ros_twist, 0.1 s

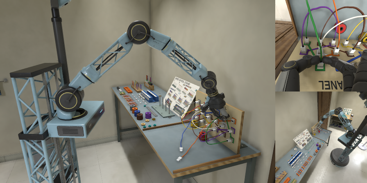R 909 182 188, 35 21 -91, -44 90 4, 3, tips 0 -14 158, 30 125 156, 0 12 161, -30 125 156. Base. Camera 556 -996 719, -12 95 -29, 99 11 -4

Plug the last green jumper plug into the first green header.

twist: {linear: {x: 0.022, y: 0.013, z: 0.003}, angular: {x: 0.00, y: 0.00, z: 0.00}}
gripper: {position: 0.000}
thumb: {thumb_x: 0.000, thumb_y: 0.000, thumb_z: 0.000}
index: {index_x: 0.000, index_y: 0.000, index_z: 0.000}
middle: {middle_x: 0.000, middle_y: 0.013, middle_z: 0.007}
ring: {ring_x: 0.000, ring_y: 0.000, ring_z: 0.000}
cmd_vel: {linear: {x: 0.000, y: 0.000}, angular: {z: 0.00}}
